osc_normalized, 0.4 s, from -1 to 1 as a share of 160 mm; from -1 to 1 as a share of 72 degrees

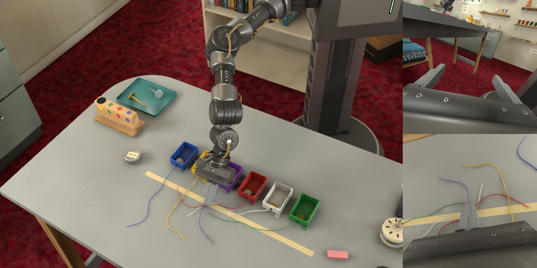R 700 -632 879, 51 -32 -79, -54 -84 -1, 0. L 474 138 744, -14 -98 -13, -99 14 -3, 110. Camera 1514 -609 2062, -68 -2 -73, 7 99 -8

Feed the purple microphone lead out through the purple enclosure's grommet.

[0.047, -0.030, 0.008, -0.007, -0.019, -0.002, 0.99, 0.000, 0.000, 0.000, 0.000, 0.000, 0.000, -1.00]
